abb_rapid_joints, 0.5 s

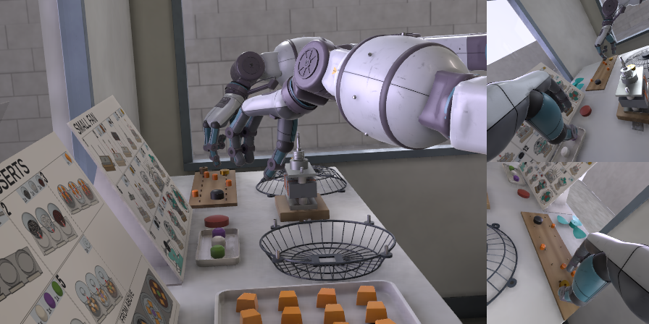R joints 123 63 -89 81 107 -56 -31, 847 -419 56, -1 0 -100, 72 70 -1, 21, tips 22 29 153, 22 87 155, 8 54 93. L joints 115 59 -76 120 66 -43 26, 744 97 146, 25 -24 -94, -69 64 -35, 40, tips 22 -28 153, 30 -88 154, 6 -88 154. Torso joints 279. Base. Camera 707 1263 386, 5 -98 -20, -100 -4 -5
T_ROB_R: MoveAbsJ [123.0,62.8,-88.6,81.2,107.3,-56.0,-31.4], vmax, fine, tool0;
T_ROB_R: g_MoveTo 21.1;
T_ROB_R: Set_thumb [21.5,29.0,153.0];
T_ROB_R: Set_index [22.3,86.9,154.6];
T_ROB_R: Set_middle [8.3,54.0,93.0];
T_ROB_L: MoveAbsJ [115.4,58.6,-75.7,119.8,66.2,-43.1,25.5], vmax, fine, tool0;
T_ROB_L: g_MoveTo 40.2;
T_ROB_L: Set_thumb [21.6,-27.7,153.3];
T_ROB_L: Set_index [29.6,-88.3,154.4];
T_ROB_L: Set_middle [6.1,-88.4,154.3];
Set_torso [278.7];
Set_base [0.0,0.0,0.0];

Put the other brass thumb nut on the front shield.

T_ROB_R: MoveAbsJ [123.5,61.9,-89.6,78.4,110.1,-56.7,-37.0], vmax, fine, tool0;
T_ROB_R: g_MoveTo 17.3;
T_ROB_R: Set_thumb [21.1,31.2,153.6];
T_ROB_R: Set_index [22.6,85.2,155.2];
T_ROB_R: Set_middle [8.4,54.3,93.1];
T_ROB_L: MoveAbsJ [115.4,58.6,-75.7,119.7,66.3,-43.1,25.5], vmax, fine, tool0;
T_ROB_L: g_MoveTo 39.9;
T_ROB_L: Set_thumb [21.8,-27.7,153.3];
T_ROB_L: Set_index [29.6,-87.6,154.0];
T_ROB_L: Set_middle [6.1,-87.6,154.5];
Set_base [-0.1,0.0,0.0];
